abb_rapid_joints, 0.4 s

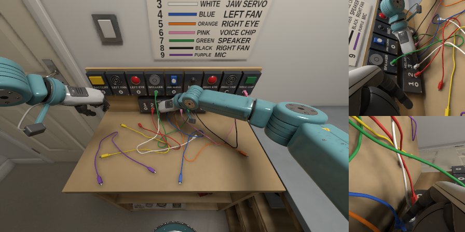R joints 86 16 -89 75 67 -33 -39, 642 37 56, 61 1 -79, -3 100 -1, 1, tips 19 36 123, 15 68 126, 6 36 72. L joints 137 73 -121 130 75 -49 1, 490 267 196, 34 24 -91, -58 81 0, 11, tips 15 -28 124, 15 -65 126, 7 -43 74. Torso joints 238. Base. Head 0 46. Camera 177 0 493, 70 0 -72, 0 -100 0
T_ROB_R: MoveAbsJ [86.0,15.6,-89.5,74.6,66.7,-33.0,-39.1], vmax, fine, tool0;
T_ROB_R: g_MoveTo 1.2;
T_ROB_R: Set_thumb [18.8,36.1,122.6];
T_ROB_R: Set_index [15.0,68.4,126.1];
T_ROB_R: Set_middle [5.7,36.0,71.8];
T_ROB_L: MoveAbsJ [137.1,72.8,-121.2,129.8,74.6,-49.3,1.1], vmax, fine, tool0;
T_ROB_L: g_MoveTo 11.0;
T_ROB_L: Set_thumb [15.3,-28.2,124.1];
T_ROB_L: Set_index [15.4,-65.0,125.6];
T_ROB_L: Set_middle [6.5,-43.4,74.2];
Set_torso [238.3];
Set_base [0.0,0.0,0.0];
Set_head [0.0,45.9];

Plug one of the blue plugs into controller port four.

T_ROB_R: MoveAbsJ [86.6,15.6,-90.8,76.7,61.4,-33.4,-31.6], vmax, fine, tool0;
T_ROB_R: g_MoveTo 5.6;
T_ROB_R: Set_thumb [16.6,32.3,124.1];
T_ROB_R: Set_index [15.3,64.1,125.6];
T_ROB_R: Set_middle [6.3,40.3,72.4];
T_ROB_L: MoveAbsJ [137.3,72.9,-121.2,129.8,74.8,-49.4,1.1], vmax, fine, tool0;
T_ROB_L: g_MoveTo 10.9;
T_ROB_L: Set_thumb [15.2,-28.7,124.8];
T_ROB_L: Set_index [15.0,-64.9,125.7];
T_ROB_L: Set_middle [6.5,-43.3,74.2];
Set_head [0.1,45.9];
